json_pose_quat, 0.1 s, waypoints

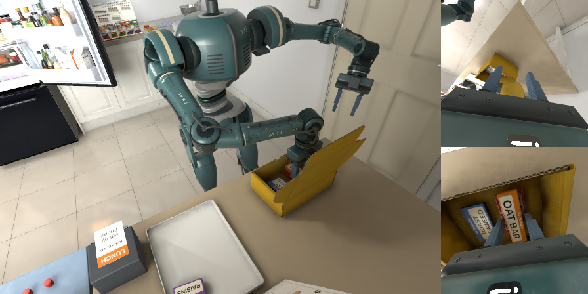R 455 47 901, 0 1 -100, 1 100 1, 44. L 405 289 1029, 18 -49 -85, 87 48 -9, 51. Base. Camera 836 -453 1513, -69 36 -63, 52 85 -8
{"right": {"position": [0.455, 0.047, 0.901], "rotation": [0.001, -0.003, -1.000, -0.003], "gripper": 0.044}, "left": {"position": [0.405, 0.289, 1.029], "rotation": [0.206, 0.478, 0.836, -0.174], "gripper": 0.051}, "base": [0.000, 0.000, 0.000]}

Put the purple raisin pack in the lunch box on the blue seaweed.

{"right": {"position": [0.455, 0.043, 0.922], "rotation": [0.000, -0.003, -1.000, -0.004]}, "left": {"position": [0.406, 0.288, 1.030]}}
